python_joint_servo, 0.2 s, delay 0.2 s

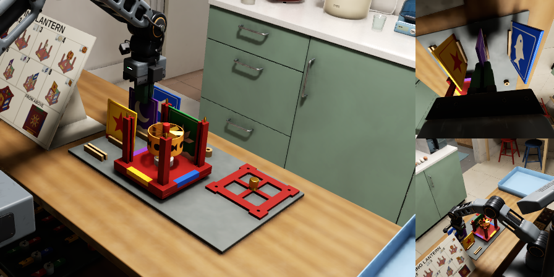R joints -10 50 74 1 56 -81, 613 97 127, 0 1 -100, 100 0 0, 3. Torso joints 522. Base. Camera -194 -771 661, 69 55 -47, 66 -74 10
arm.servo_j([-0.171, 0.864, 1.294, 0.012, 0.983, -1.407])
arm.gripper.move(0.003)
torso.move(0.522)
base.move(0.000, 0.000, 0.000)

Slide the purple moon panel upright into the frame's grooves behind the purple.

arm.servo_j([-0.167, 0.779, 1.277, 0.010, 1.081, -1.194])
arm.gripper.move(0.000)
